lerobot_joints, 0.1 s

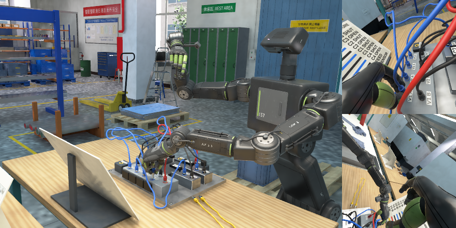R joints 76 56 -18 101 114 -96 -16, 401 -246 476, 19 30 -94, 32 88 35, 48, tips 15 4 125, 15 90 125, 6 43 75, -10 40 66, -21 39 60. L joints 68 3 -73 60 69 -47 12, 575 -141 101, -10 -25 -96, -73 68 -10, 6, tips 15 -36 124, 24 -59 125, 6 -55 124, -10 -43 56, -22 -42 51. Torso joints 454. Base. Camera 1087 925 612, -47 -85 -23, -88 47 3
{"right_j1.pos": 76.3, "right_j2.pos": 55.8, "right_j3.pos": -17.6, "right_j4.pos": 100.9, "right_j5.pos": 113.6, "right_j6.pos": -95.8, "right_j7.pos": -16.5, "right_grip.pos": 50, "right_thumb_x.pos": 15.4, "right_thumb_y.pos": 3.8, "right_thumb_z.pos": 124.5, "right_index_x.pos": 14.8, "right_index_y.pos": 90.0, "right_index_z.pos": 125.0, "right_middle_x.pos": 6.5, "right_middle_y.pos": 43.1, "right_middle_z.pos": 74.5, "right_ring_x.pos": -9.8, "right_ring_y.pos": 40.0, "right_ring_z.pos": 66.3, "right_little_x.pos": -21.3, "right_little_y.pos": 39.1, "right_little_z.pos": 59.6, "left_j1.pos": 68.0, "left_j2.pos": 2.7, "left_j3.pos": -73.4, "left_j4.pos": 59.7, "left_j5.pos": 69.2, "left_j6.pos": -46.7, "left_j7.pos": 12.2, "left_grip.pos": 6, "left_thumb_x.pos": 15.4, "left_thumb_y.pos": -36.4, "left_thumb_z.pos": 124.3, "left_index_x.pos": 23.9, "left_index_y.pos": -59.4, "left_index_z.pos": 125.5, "left_middle_x.pos": 5.6, "left_middle_y.pos": -54.6, "left_middle_z.pos": 123.5, "left_ring_x.pos": -10.1, "left_ring_y.pos": -43.2, "left_ring_z.pos": 55.8, "left_little_x.pos": -22.0, "left_little_y.pos": -42.2, "left_little_z.pos": 50.8, "t1.pos": 454.2, "forward.pos": 0.0, "left.pos": 0.0, "turn_left.pos": 0.0}

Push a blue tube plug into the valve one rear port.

{"right_j1.pos": 76.3, "right_j2.pos": 55.8, "right_j3.pos": -17.6, "right_j4.pos": 100.9, "right_j5.pos": 113.6, "right_j6.pos": -95.8, "right_j7.pos": -16.5, "right_grip.pos": 50, "right_thumb_x.pos": 15.4, "right_thumb_y.pos": 3.7, "right_thumb_z.pos": 124.5, "right_index_x.pos": 14.7, "right_index_y.pos": 89.5, "right_index_z.pos": 125.0, "right_middle_x.pos": 6.5, "right_middle_y.pos": 43.1, "right_middle_z.pos": 74.6, "right_ring_x.pos": -9.9, "right_ring_y.pos": 40.8, "right_ring_z.pos": 65.8, "right_little_x.pos": -20.8, "right_little_y.pos": 38.9, "right_little_z.pos": 59.3, "left_j1.pos": 68.0, "left_j2.pos": 2.7, "left_j3.pos": -73.4, "left_j4.pos": 59.7, "left_j5.pos": 69.2, "left_j6.pos": -46.8, "left_j7.pos": 12.2, "left_grip.pos": 0, "left_thumb_x.pos": 19.1, "left_thumb_y.pos": -48.4, "left_thumb_z.pos": 120.3, "left_index_x.pos": 21.8, "left_index_y.pos": -47.9, "left_index_z.pos": 121.5, "left_middle_x.pos": 5.7, "left_middle_y.pos": -53.8, "left_middle_z.pos": 123.2, "left_ring_x.pos": -10.2, "left_ring_y.pos": -43.4, "left_ring_z.pos": 55.7, "left_little_x.pos": -21.7, "left_little_y.pos": -42.2, "left_little_z.pos": 50.7, "t1.pos": 454.2, "forward.pos": -0.1, "left.pos": -0.1, "turn_left.pos": 0.0}
